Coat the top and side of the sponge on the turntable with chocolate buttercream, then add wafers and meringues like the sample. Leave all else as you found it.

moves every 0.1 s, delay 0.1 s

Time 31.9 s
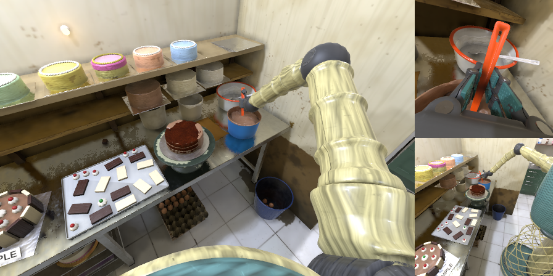C543 R557662507496547588600499505018e581551374

R501496467
R500492469
R499480479501498501500e520481488
R498466489503497501500e522479486
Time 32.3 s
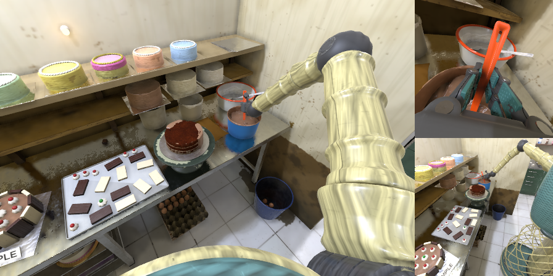C543 R557659494495547588600499506018e588543370

R498455495505496500500e521477485
R497448497506496500500
R496446497506495501500
R496446496506495501500
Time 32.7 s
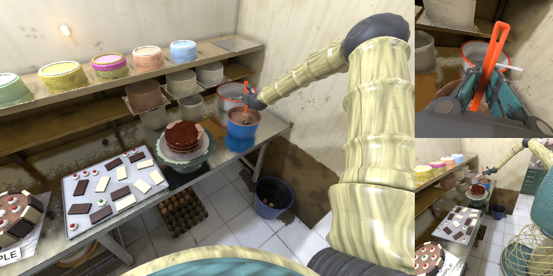C543 R556640492489540591599499512018e597533363

R494448494506497501500
R489453491505499500500
R478462487503504499500e481467491
R469470484502509498500
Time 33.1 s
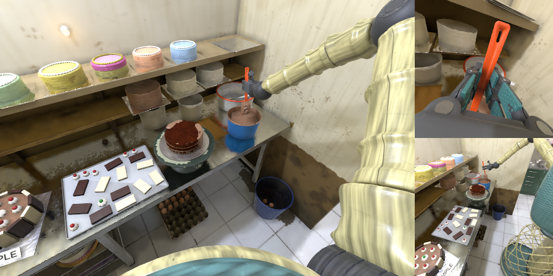C543 R553619488486533593599499515018e602522356

R464478481502512497500
R462481479502513497500
R461482478502514498500
R461483477503515499500
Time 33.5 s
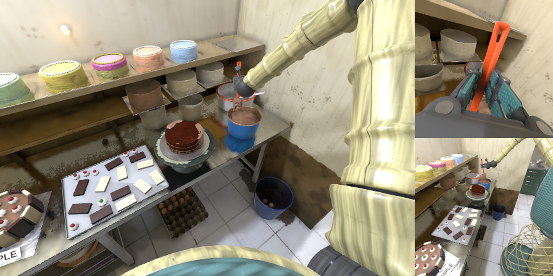C543 R538609480503530595600496499018e582506354

R458484476504516499500e436482497
R456484474505516498500e438488496
R455485473506516498500
R454486473507515498500
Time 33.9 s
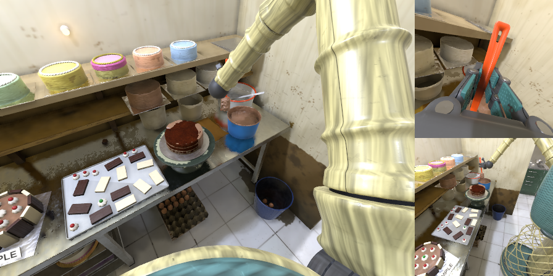C543 R518602467527523594596495474018e549497352

R455487474508515498500
R455489474509515498500
R454492475509515498500
R455493476509514498500
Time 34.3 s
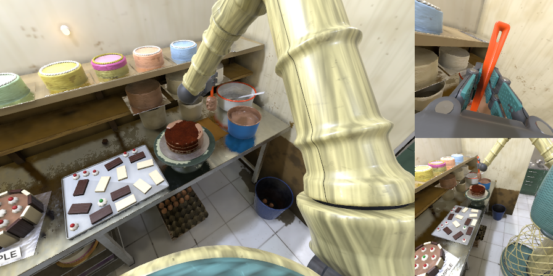C543 R502597457544513589590497456018e530497350

R462495480508511498500
R472497485506508498500
R484499491504505499500
R492500496502503499500
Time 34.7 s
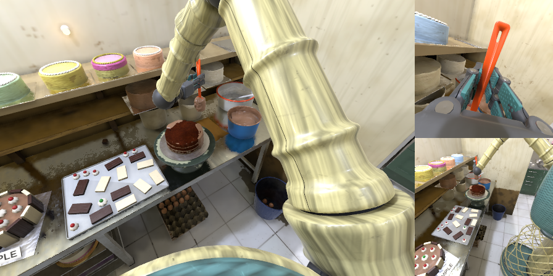C543 R488595449557503582582500443018e512502348

R496499498
hold
R500499499
hold
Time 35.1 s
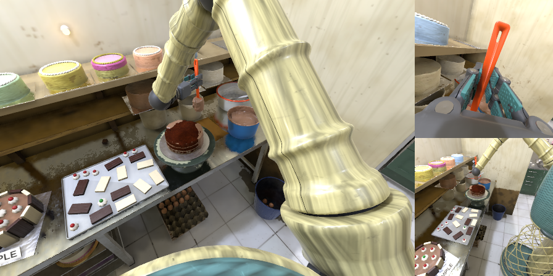C543 R486595449559502581581500441018e509504348

hold
hold
R498513498
R497528497500500501500e495519512
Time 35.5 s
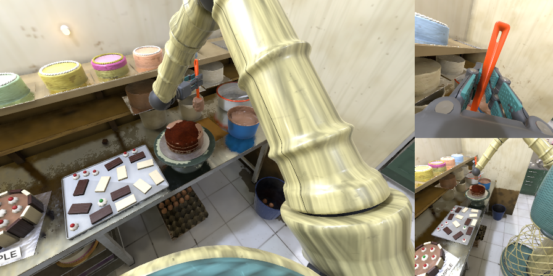C543 R486596449559502581581500441018e509504348

R496543496e492528516
R497549495
R496544493
R496533490499500501500
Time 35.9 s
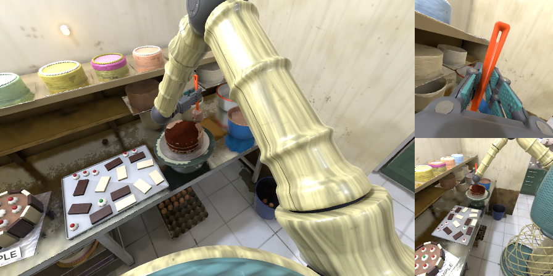C543 R485615447559502581581501441018e505515353

R497521484
R498511481499499500500
R497504486500498500500
R494500494500496500500
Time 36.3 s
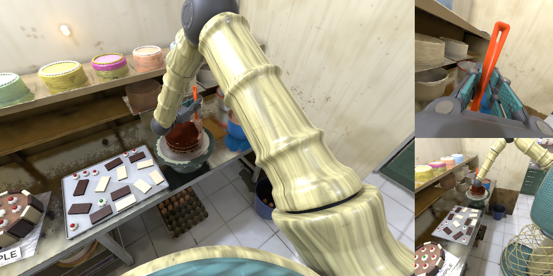C543 R483623440558503582582501442018e502520355

R488499502500491500500
R483499508500487500500
R482500509500484500500
R482499508500481500500
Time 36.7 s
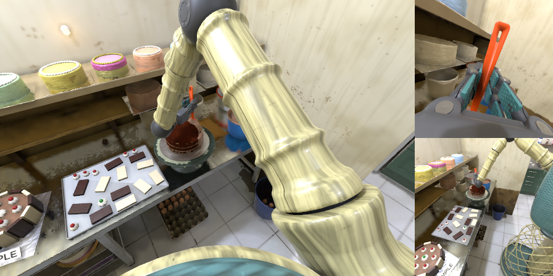C543 R478623442545503589589501455018e501519354

R483499505500481500500
R483499503500481500500
R483499501500481500500
R484500500499481499500
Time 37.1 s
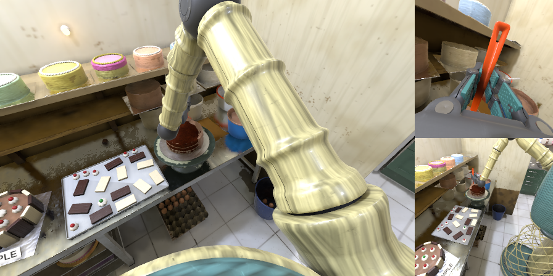C543 R470623444518503598598501481018e501516353

R486500500500481499500
R487499499500481500500
R489499498499483500500
R491498497500486500500
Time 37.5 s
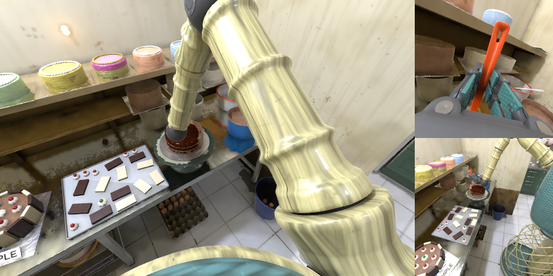C543 R464623444491503600600501509018e504513352

R495493498500490500500
R498485499500495500500
R499471500
R500459500
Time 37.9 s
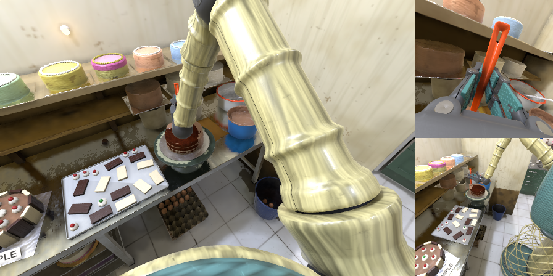C543 R462619443479503598598501521018e508509351

R500454499
R500456497500501500500
R498466491500504500500
R495477482501508500500
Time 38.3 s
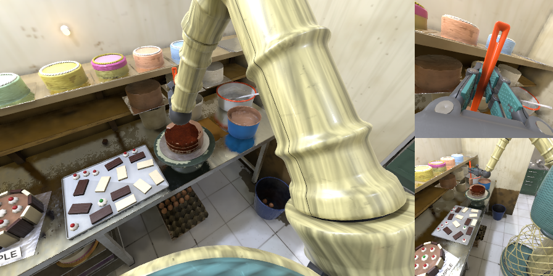C543 R462600442480503598598501520018e512496343

R492488472501513500500
R491495466500516500500e472495480
R490499462500517500500e471498481
R491500461501518500500
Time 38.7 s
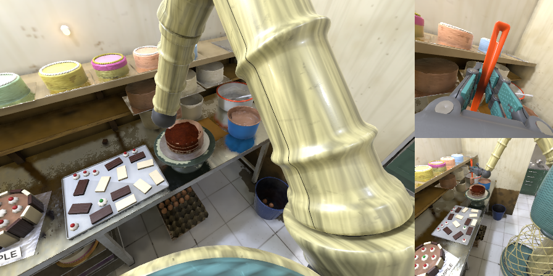C543 R459596430499503600600501501018e504490333

R491500459501519500500e480504492
R490499458500520500500e491507502
R491500458500520500500e486508499
R491500458501520500500
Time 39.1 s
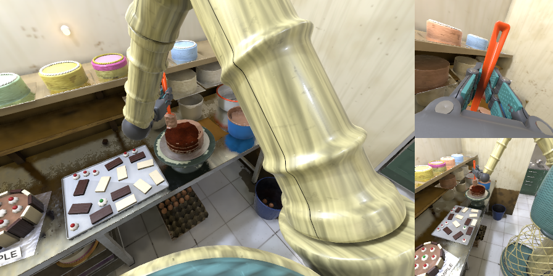C543 R455595409530504595595501470018e494491328

R490500456501520500500
R489499457500519500500
R492500466500516500500
R496500477500512500500
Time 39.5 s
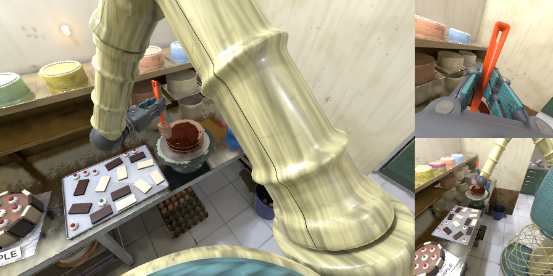C543 R452595394552504586586501448018e487493325

R498500489
R499500496501502500500
hold
hold
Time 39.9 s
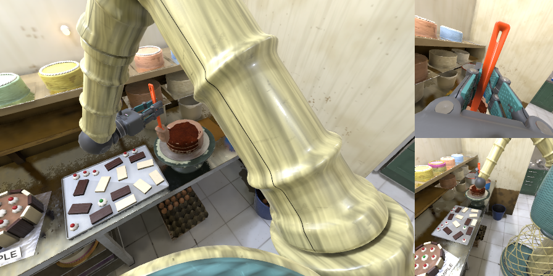C543 R451595389558503581581501442018e483495323

hold
R501513501
R502528502
R502542504
